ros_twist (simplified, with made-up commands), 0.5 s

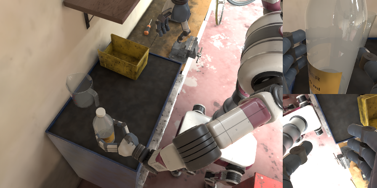R 444 104 392, 0 0 -100, 95 -30 0, 53, tips 0 -36 145, 23 35 146, 0 35 146, -23 35 146. L 566 460 113, 98 -17 0, -17 -98 0, 75, tips 0 50 145, 23 -43 146, 0 -43 146, -23 -42 147. Camera 326 771 957, 17 -53 -83, -92 -38 5

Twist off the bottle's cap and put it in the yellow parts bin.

right_twist: {linear: {x: 0.015, y: 0.016, z: -0.019}, angular: {x: 0.00, y: 0.01, z: -0.50}}
right_gripper: {position: 0.054}
right_thumb: {thumb_x: 0.000, thumb_y: 0.000, thumb_z: 0.000}
right_index: {index_x: 0.000, index_y: 0.000, index_z: 0.000}
right_middle: {middle_x: 0.000, middle_y: 0.000, middle_z: 0.000}
right_ring: {ring_x: 0.000, ring_y: 0.000, ring_z: 0.000}
left_twist: {linear: {x: 0.000, y: 0.000, z: 0.000}, angular: {x: 0.00, y: 0.00, z: 0.00}}
left_gripper: {position: 0.054}
left_thumb: {thumb_x: 0.000, thumb_y: -0.037, thumb_z: -0.004}
left_index: {index_x: 0.000, index_y: 0.024, index_z: -0.002}
left_middle: {middle_x: 0.000, middle_y: 0.024, middle_z: -0.002}
left_ring: {ring_x: 0.000, ring_y: 0.022, ring_z: -0.002}
